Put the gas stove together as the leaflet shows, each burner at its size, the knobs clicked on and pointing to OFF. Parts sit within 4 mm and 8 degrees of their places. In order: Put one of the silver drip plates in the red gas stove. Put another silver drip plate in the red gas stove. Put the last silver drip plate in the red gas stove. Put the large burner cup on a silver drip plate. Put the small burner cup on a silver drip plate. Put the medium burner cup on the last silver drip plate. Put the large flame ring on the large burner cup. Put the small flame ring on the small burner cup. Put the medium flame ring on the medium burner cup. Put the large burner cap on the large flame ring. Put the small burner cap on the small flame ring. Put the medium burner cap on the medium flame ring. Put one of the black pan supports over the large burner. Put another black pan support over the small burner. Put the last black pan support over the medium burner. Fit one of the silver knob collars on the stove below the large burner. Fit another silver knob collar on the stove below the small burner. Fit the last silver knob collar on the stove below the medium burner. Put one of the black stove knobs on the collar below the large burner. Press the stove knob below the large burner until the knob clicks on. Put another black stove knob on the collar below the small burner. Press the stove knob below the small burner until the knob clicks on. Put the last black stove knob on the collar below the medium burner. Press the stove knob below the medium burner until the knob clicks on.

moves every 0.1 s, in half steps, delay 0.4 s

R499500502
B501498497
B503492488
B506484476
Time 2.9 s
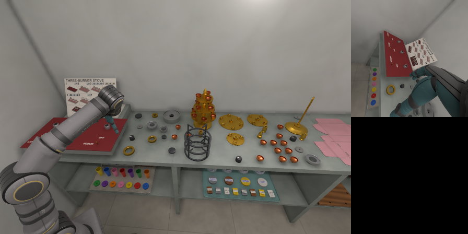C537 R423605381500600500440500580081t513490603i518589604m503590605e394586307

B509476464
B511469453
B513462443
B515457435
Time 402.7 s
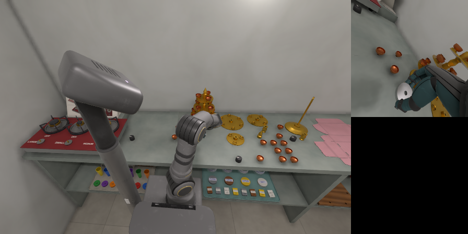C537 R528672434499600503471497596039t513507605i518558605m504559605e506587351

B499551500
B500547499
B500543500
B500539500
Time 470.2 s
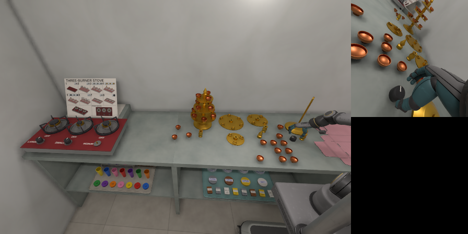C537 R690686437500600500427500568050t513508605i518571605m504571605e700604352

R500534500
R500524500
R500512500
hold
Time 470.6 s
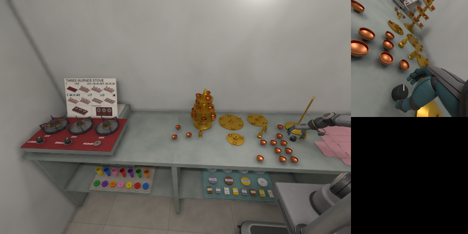C537 R689690436500600500427500568050t513508605i518571605m504571605e701605353

hold
hold
Rt500504500i500495500m500495500
hold
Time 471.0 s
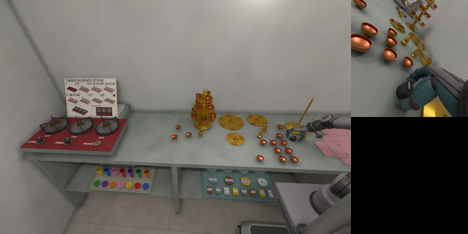C537 R689695436500600499426500567050t513508605i518571605m504571605e702608354

Rt500504500i500495500m500495500
Rt500504500i500495500m500495500
Rt500504500i500495500m500495500
Rt500504500i500495500m500495500
Rt500504500i500495500m500495500
Rt500505500i500495500m500495500
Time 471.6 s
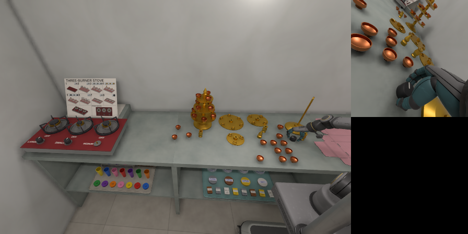C537 R689695436500600499426500567041t513512605i518565605m504566605e702608354

Rt500505500i500495500m500495500
Rt500504499i500498499m500499499
Rt500511498i499494499m500498499
Rt501518495i499491497m500496498
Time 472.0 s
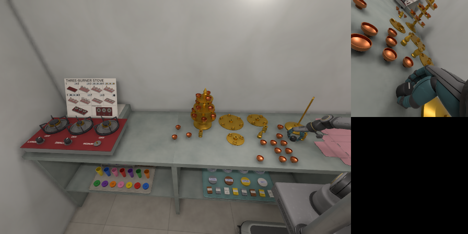C537 R689695436500600499426500567032t513515605i518560606m504560605e702608354

R500494500t501519495i499489497m500495498
R500484500t502519495i500487497m500493498
R494470498500504500500
R484454495500512500500
R470446490500520500500
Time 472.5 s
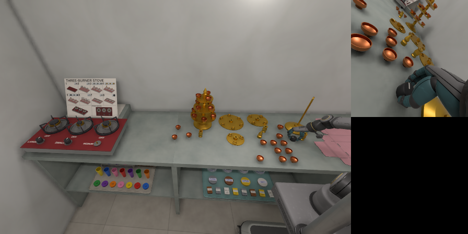C537 R689695436500600499426500567030t513517605i518559605m504560605e702608354

R455446486500528500500
R446454481500536500500
R440460479500540500500
R439464478500540500500
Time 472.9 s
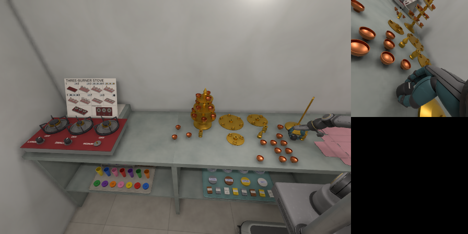C537 R688690436500600499428500569029t513518604i519559606m503560605e700605353

R436468478500540500500
R434470477500540500500
R434474477499540502500
R433476476499540502500
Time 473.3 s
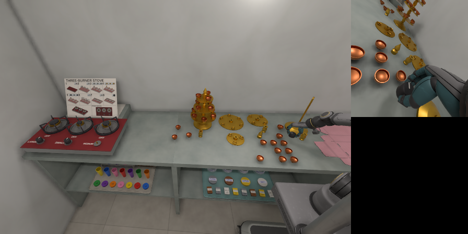C537 R679681433500600500444500583029t513518604i519559606m503560605e690595346

R434476477500540500500
R437478477500536500500
R440480479500530500500
R448484483500522500500
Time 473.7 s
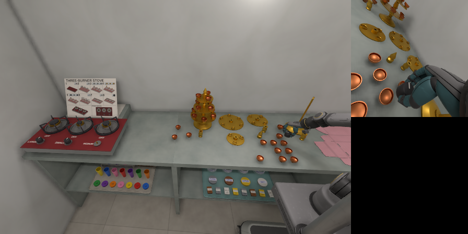C537 R668676429500600500466500594029t513518604i519559606m503560605e673588339

R457486487e444506472
R470490490499506502500e460506479
R482494494
R492498497
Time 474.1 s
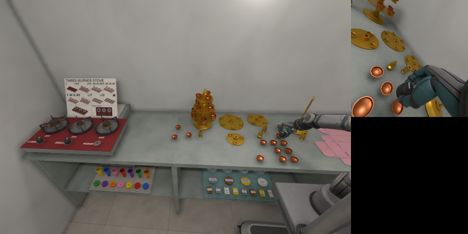C537 R656672424500600500488500599029t513518604i519559606m503559605e657586331

hold
hold
hold
hold
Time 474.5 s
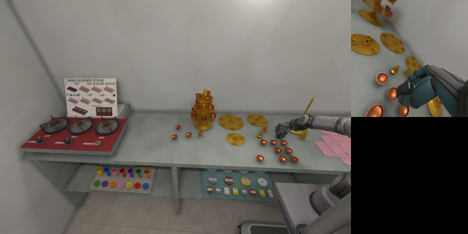C537 R649670422500600500494500600029t513518604i519559606m503560605e649586327

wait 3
B500501500
R502498501 B500504500
B500509500
B500515500
R499500502 B500520500
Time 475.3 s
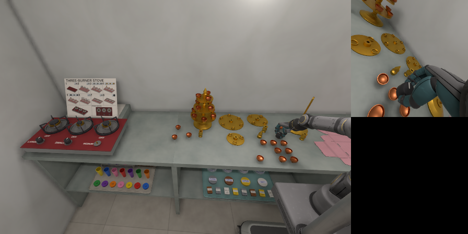C537 R649670422499600500494500600029t513518604i519559606m503560605e649587327

B500524500
B500529500
B500534499
B500538499
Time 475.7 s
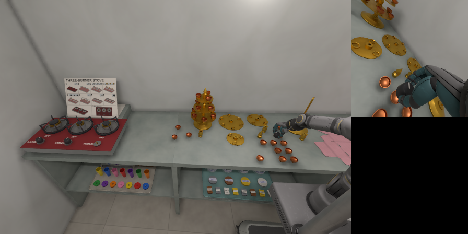C537 R643670423499600500494500600029t513518604i519559606m503560605e643587328

B500542500
B500546500
B500550500
B500554499
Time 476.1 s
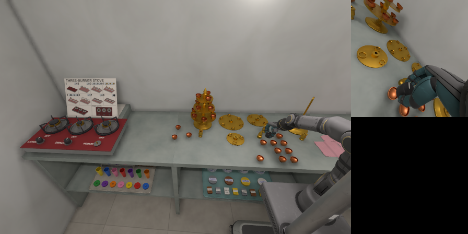C537 R632670424499600500494500600029t513518604i519559606m503560605e634587329

B500558499
B500561499
Rt503518496i498487496 B500563500
B500565500
